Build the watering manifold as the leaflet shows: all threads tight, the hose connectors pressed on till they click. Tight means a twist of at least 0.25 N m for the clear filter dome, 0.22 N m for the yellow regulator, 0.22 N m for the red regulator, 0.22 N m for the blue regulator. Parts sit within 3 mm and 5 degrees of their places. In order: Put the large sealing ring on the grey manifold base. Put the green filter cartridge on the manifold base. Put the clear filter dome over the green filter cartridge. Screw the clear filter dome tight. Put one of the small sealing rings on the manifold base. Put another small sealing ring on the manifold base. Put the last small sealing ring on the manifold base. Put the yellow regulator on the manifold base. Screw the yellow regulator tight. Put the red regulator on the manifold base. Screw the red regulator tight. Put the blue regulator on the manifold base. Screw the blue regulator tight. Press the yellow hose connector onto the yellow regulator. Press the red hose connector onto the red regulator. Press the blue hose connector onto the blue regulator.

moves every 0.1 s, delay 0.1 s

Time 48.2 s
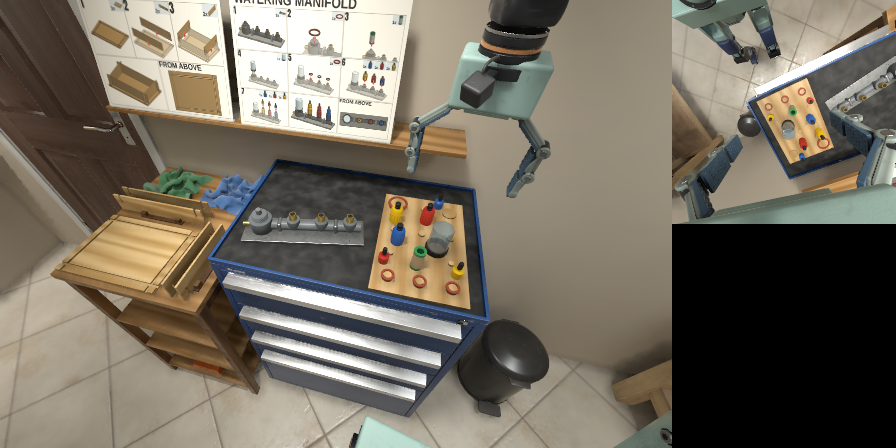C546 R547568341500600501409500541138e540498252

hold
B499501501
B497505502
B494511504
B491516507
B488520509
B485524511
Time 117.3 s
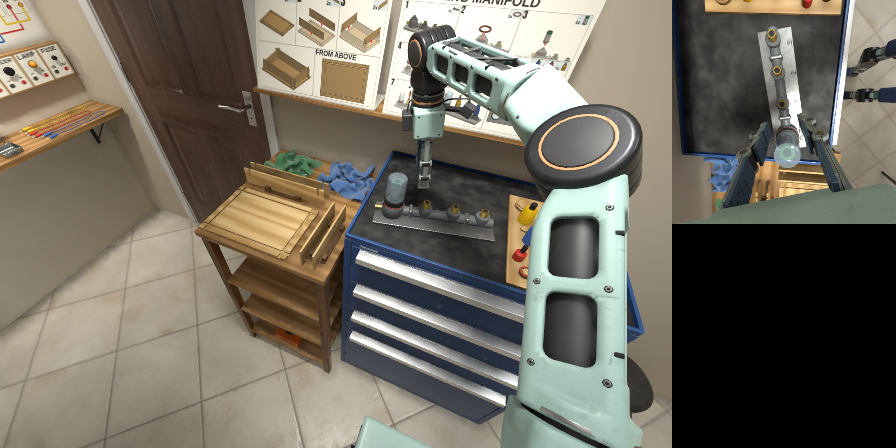C546 R558608397519598499494500400049e565542312

R532500490500485490500
R532501488500485490500
R532502486501485489500
R532503484502485489500
R531504481502485490500
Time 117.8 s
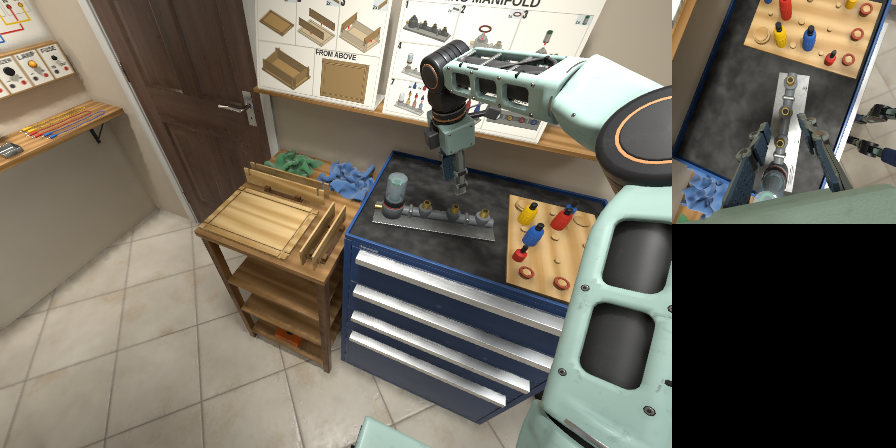C546 R575609390538592509523500403049e574531300

R531505479503485491500e517478466
R529505477504485491500e515478464
R528507474504485491500e510477461
R528508471504485491500e505477460
R527509469505485491500e501477459
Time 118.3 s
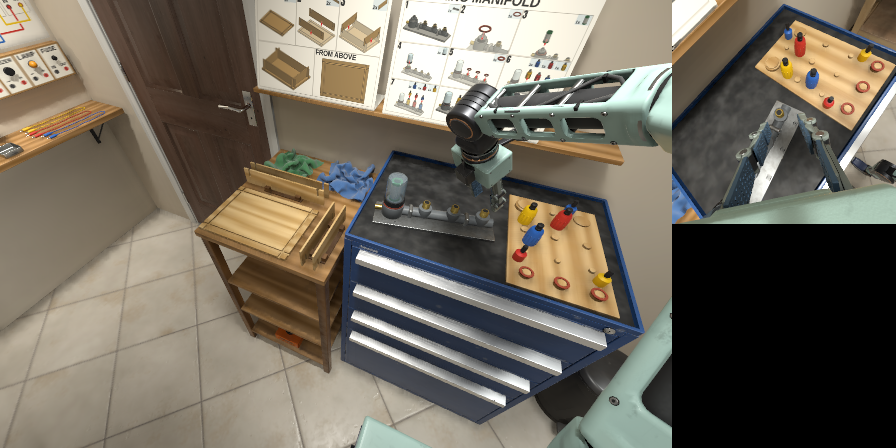C546 R592612377549583528550500413049e580518280

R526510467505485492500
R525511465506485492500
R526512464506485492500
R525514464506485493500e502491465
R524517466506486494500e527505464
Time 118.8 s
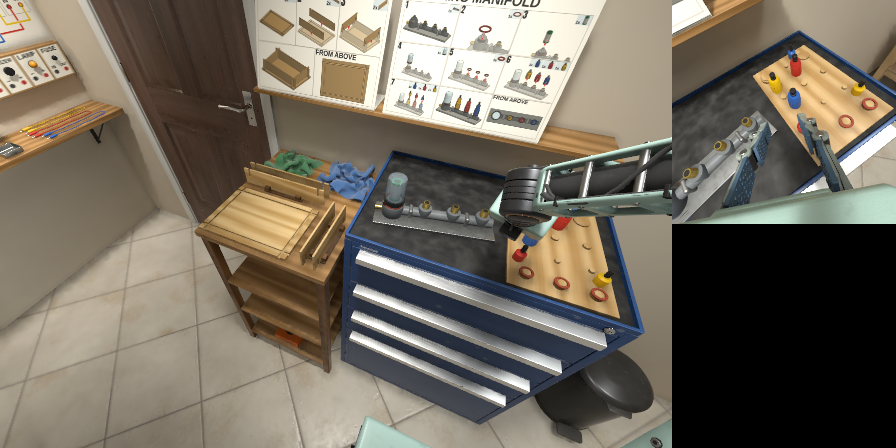C546 R606618358550570552573499431049e578508258

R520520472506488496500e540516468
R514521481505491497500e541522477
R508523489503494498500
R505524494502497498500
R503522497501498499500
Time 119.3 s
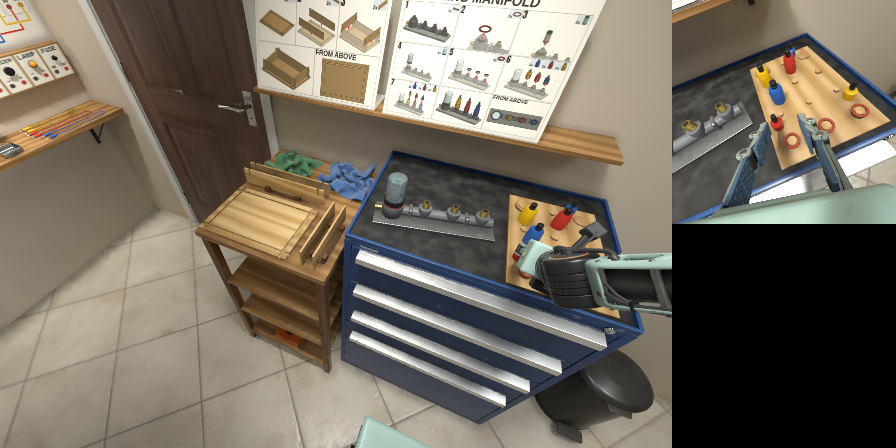C546 R613630347545563564582500443049e598520248

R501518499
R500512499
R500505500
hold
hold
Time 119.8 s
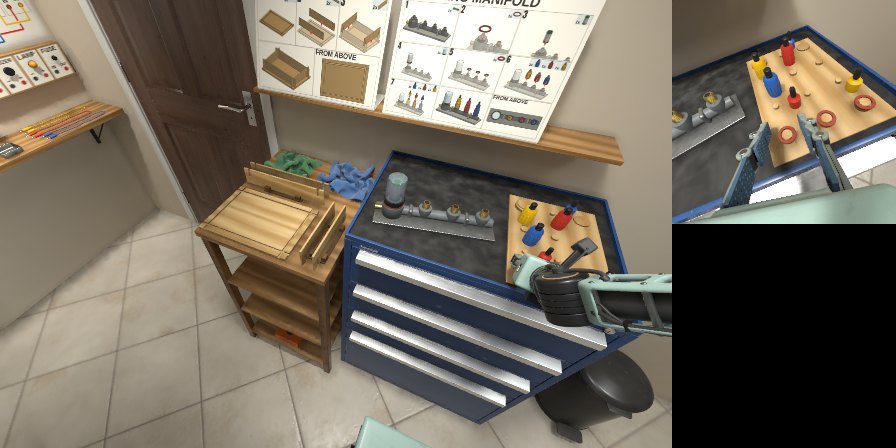C546 R613636347544563564583500444049e603525249

hold
R500504499
R499508498
R499509499
R499508500
R499505500
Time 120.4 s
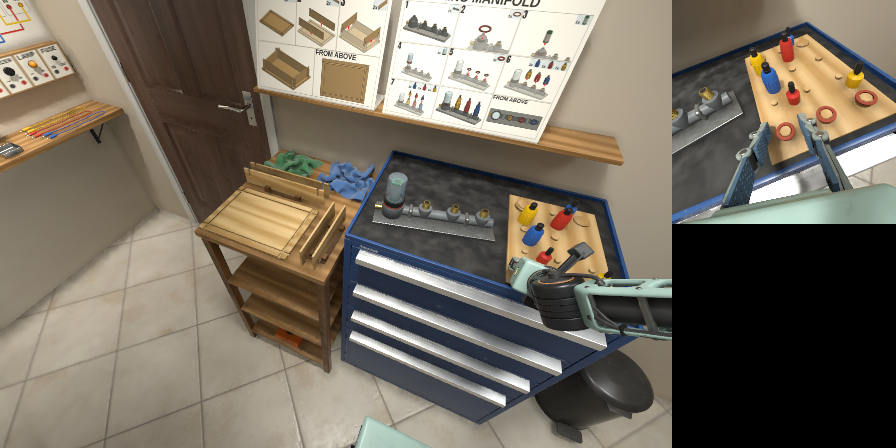C546 R613639346544563564583500444049e606528250

hold
hold
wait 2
R501500500501500500473
hold
hold
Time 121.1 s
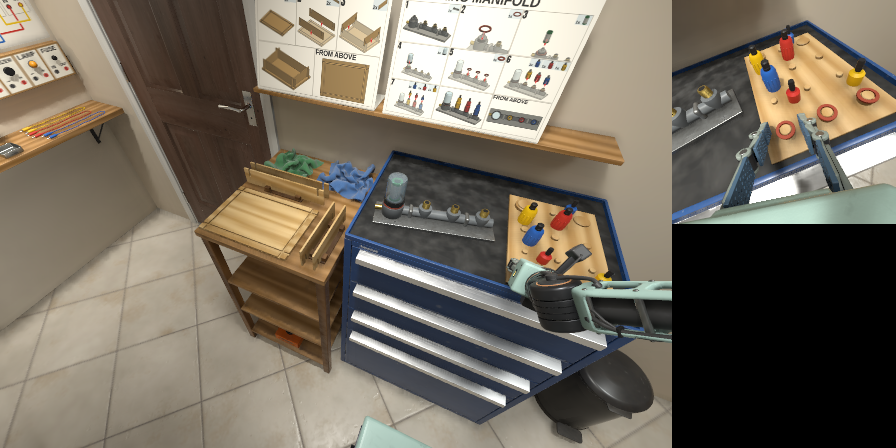C546 R613640346544562565583500444038e607529250

hold
hold
hold
R500496500
R500490500500501500500
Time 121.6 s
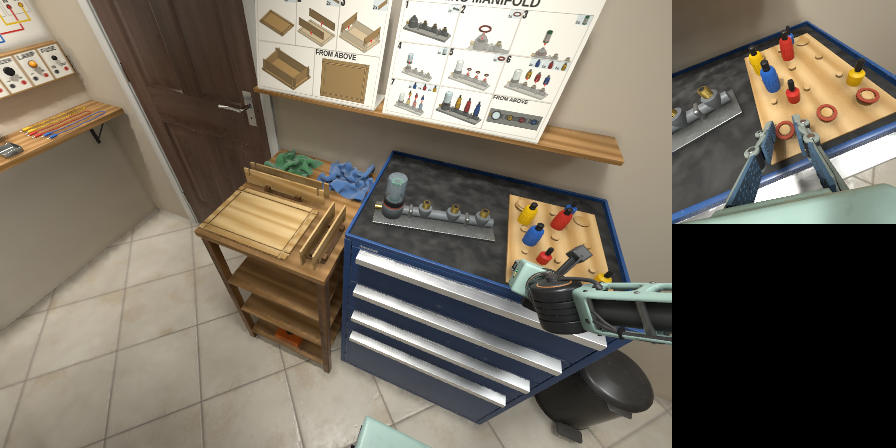C546 R613639346544562565583500444031e606529250

R496482503500500501500
R490474509500498500500
R481474518499496500500e475478504
R470480529499494500500
R463487536500492500500
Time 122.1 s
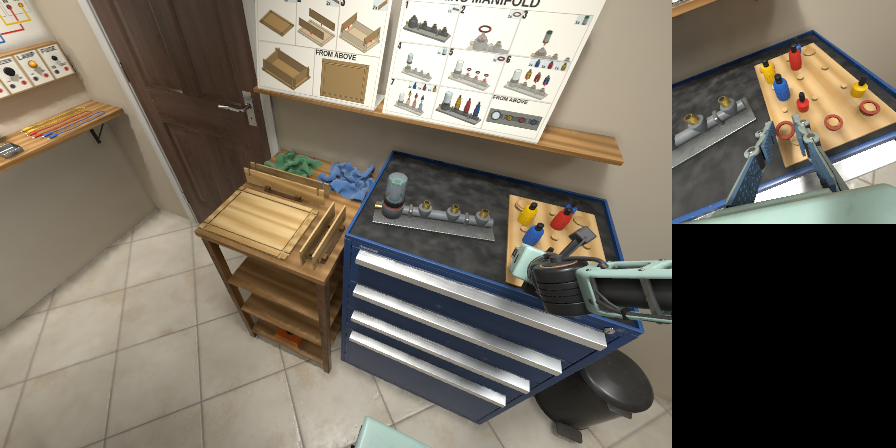C546 R605628354540563566585500448031e595518252

R460491538501491500500
R460493538501491500500
R461494537500492500500
R461494537500492500500e494506527
R459494538500491500500e495508527
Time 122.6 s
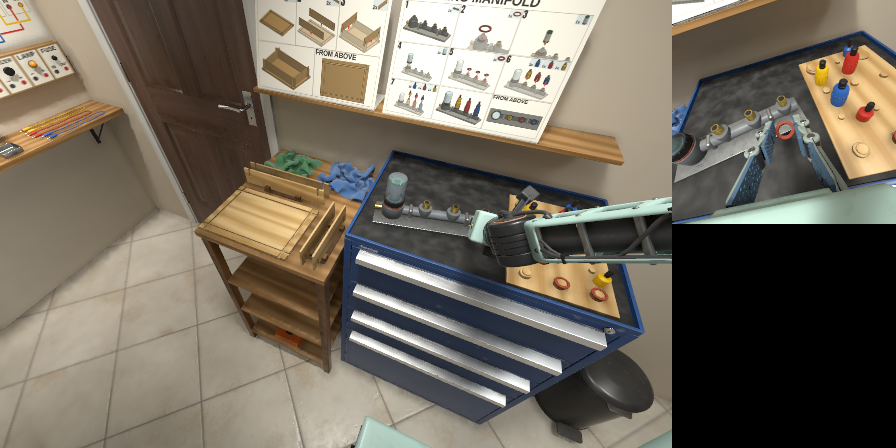C546 R585624373531563572592500460031e590519268

R461494537501491500500
R462495535501492500500
R467497530500493500500
R476500523500494500500
R485504515
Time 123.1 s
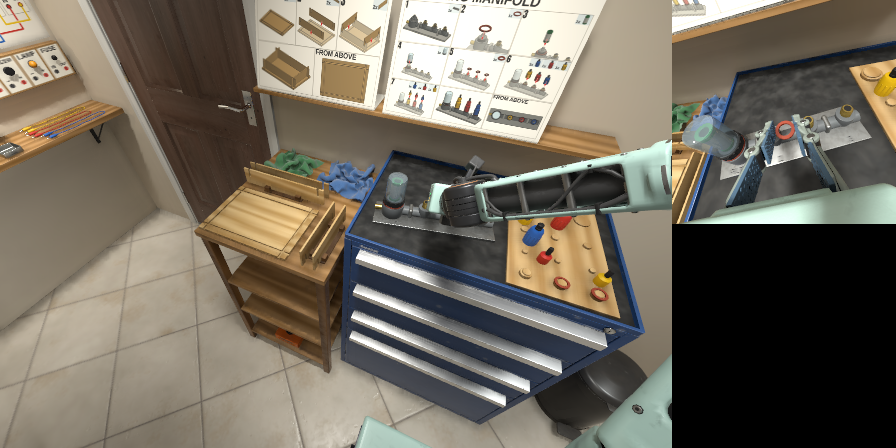C546 R564622393520563575597500475031e586523281

R492508508501498501500
R496508503
R499503501500499500500
hold
hold
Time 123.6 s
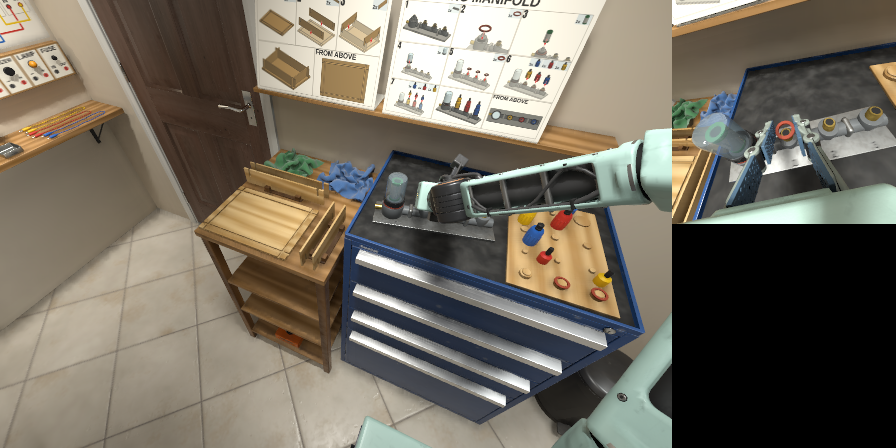C546 R562624396518562576597500477031e587526285

hold
hold
R500502500
R500504500
R499505501
R499505501
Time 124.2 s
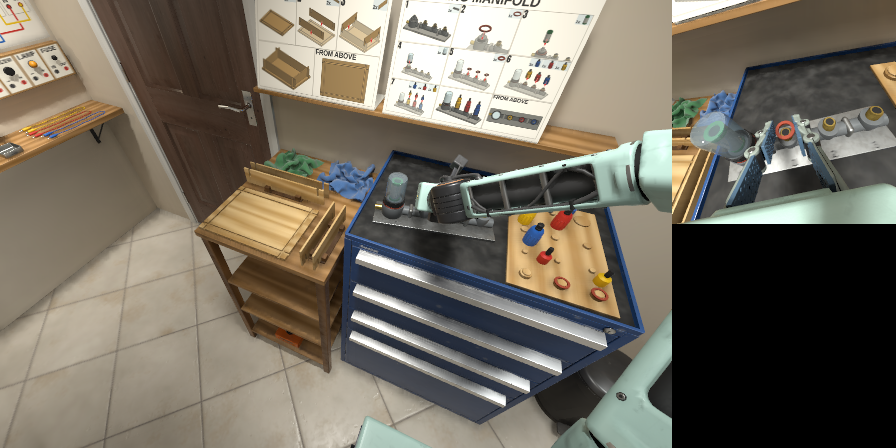C546 R562626396518562576597500477031e587527285

R500506501
R500506500e505506503
R500505500e505506503
R500506500
R500506500
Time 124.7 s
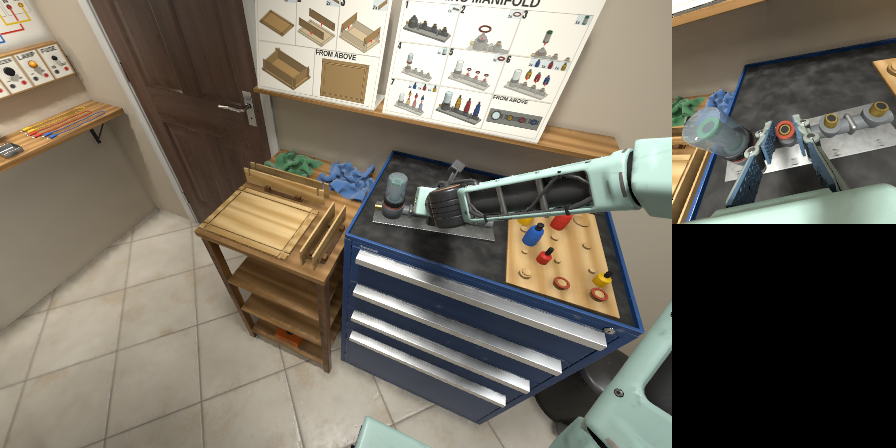C546 R562629396518562576597500477031e589530287

R500506500
hold
hold
R500500500
hold
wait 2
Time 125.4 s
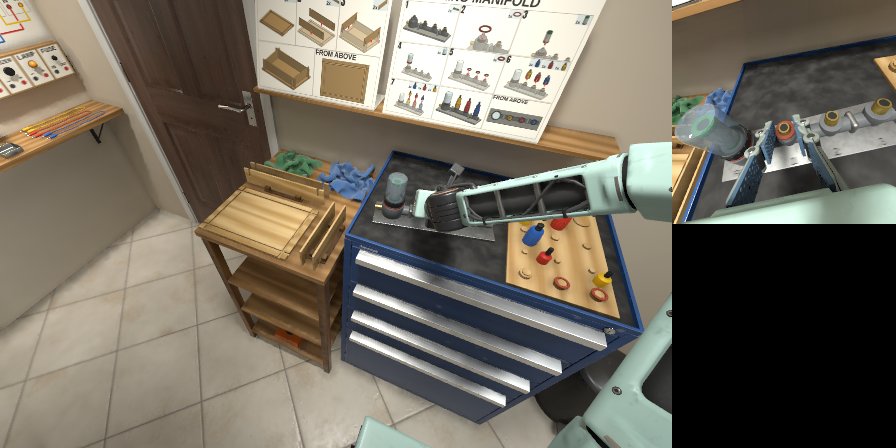C546 R562630396518562576597500477031e589531288

hold
hold
R500500500500500500515
hold
hold
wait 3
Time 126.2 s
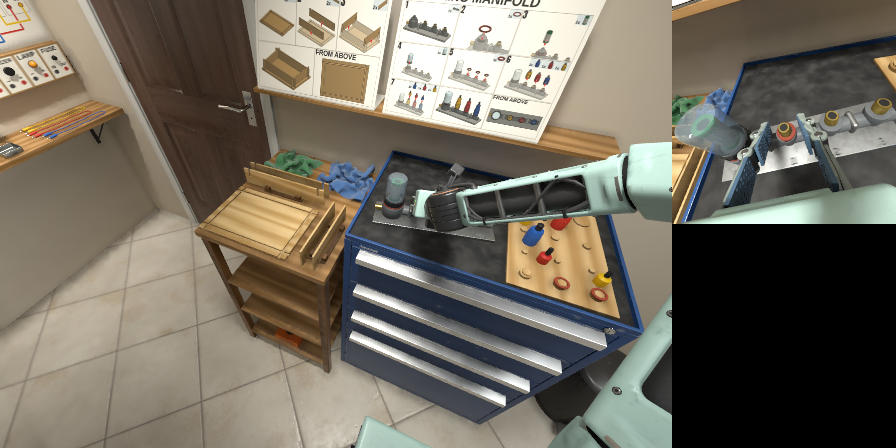C546 R562630396518562576597500477046e590531288

R500498499
R499494496
R502488490499501500500
R509483481499503500500
R519484474500504500503
R529491469500506500500
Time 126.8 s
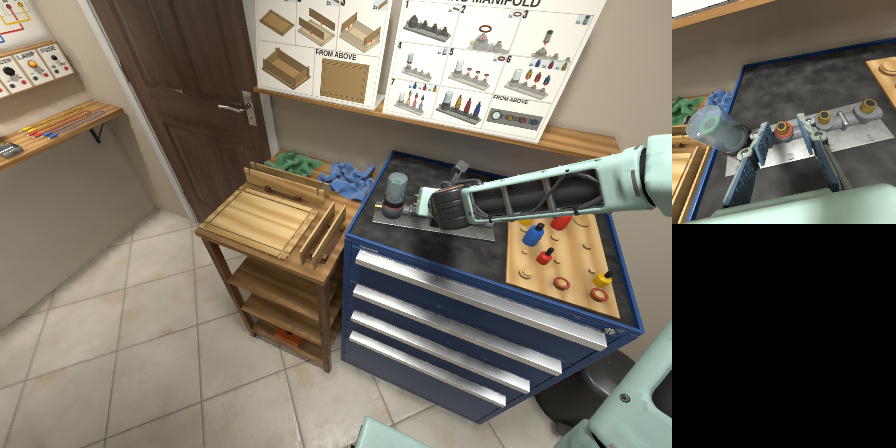C546 R564624390520563575597500474046e587523279

R537498469500508500500e506489473
R540502470500509500500e509494475
R542504470500509500500e508495476
R541504470500509499500e507496477
R541504470500509499500
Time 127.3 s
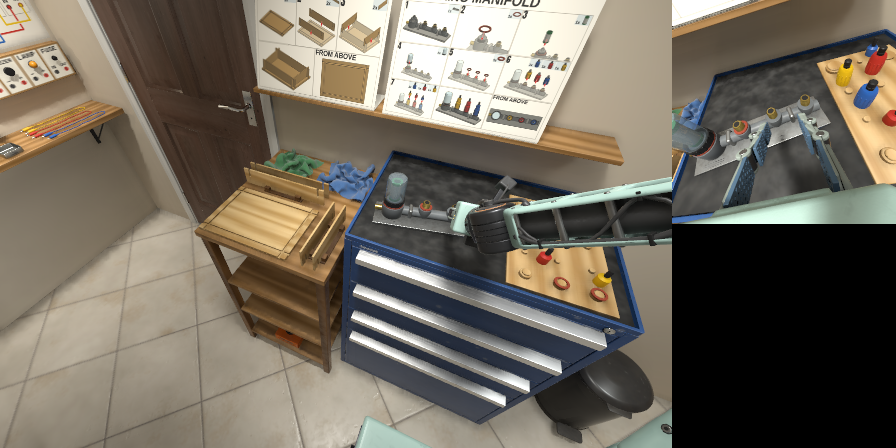C546 R585624372531562572592500460049e591518265

R541505469500509500500
R540505470500509500500
R541504470500509500500
R541504470499509500500
R541504470499509499500e506501479
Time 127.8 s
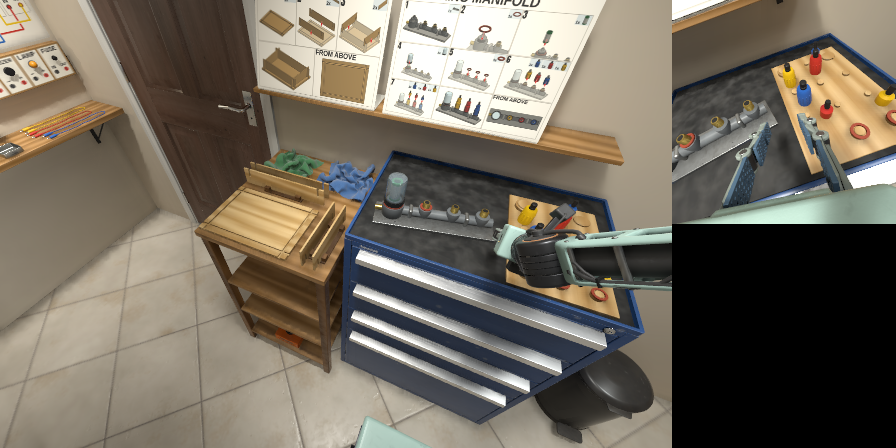C546 R608626355542562566584500445049e594517252

R538505472500508499500e509504480
R536507474500508500500e508505483
R530510477500507500500
R521513484500505500500
R514515490500503500500
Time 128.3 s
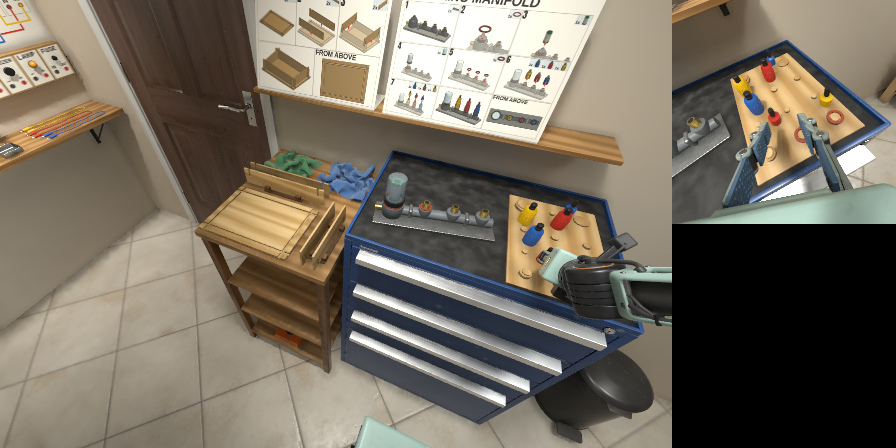C546 R626630340551562559575500434049e599520243

R507514495500502500500
R502511498
R500505500
hold
hold
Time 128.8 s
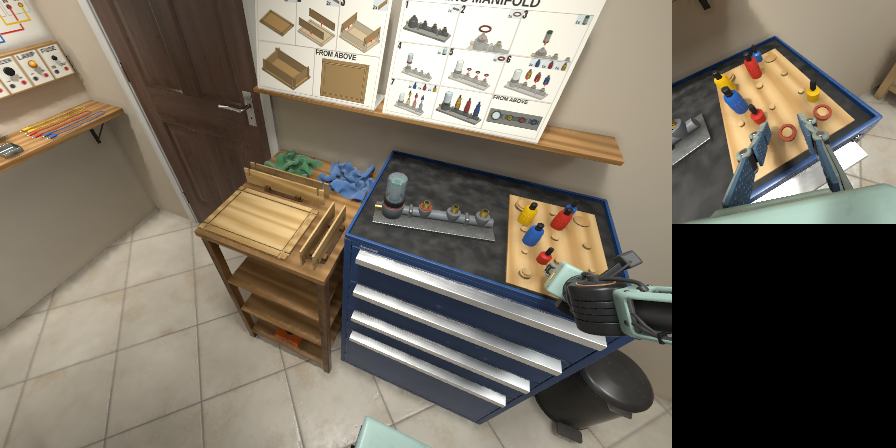C546 R629636338553562558574500432049e604525243

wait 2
R501503500
R502507500500500499500
R501509500
R500508501
hold
